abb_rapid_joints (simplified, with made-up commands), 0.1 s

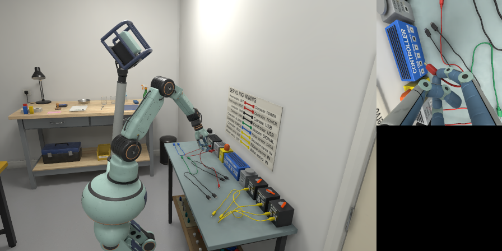R joints -32 25 103 -44 44 -71, 491 193 148, 35 -27 -90, -62 65 -44, 13, tips 0 28 101, 8 -2 142, -8 -2 142. Torso joints 266. Base. Camera -16 -1162 795, 25 92 -32, 97 -25 3
MoveAbsJ [-32.2,24.7,102.6,-43.8,44.2,-71.1], v10, fine, tool0;
g_MoveTo 13.3;
Set_thumb [0.0,28.0,100.6];
Set_index [7.8,-1.8,142.0];
Set_middle [-7.7,-1.8,142.0];
Set_torso [265.7];
Set_base [0.0,0.0,0.0];

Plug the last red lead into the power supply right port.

MoveAbsJ [-34.5,26.7,100.2,-44.0,41.5,-77.1], v300, fine, tool0;
g_MoveTo 14.1;
Set_thumb [0.0,28.1,100.5];
Set_index [-7.3,-3.8,133.0];
Set_middle [8.1,-3.4,133.2];
Set_base [-0.1,0.1,0.0];
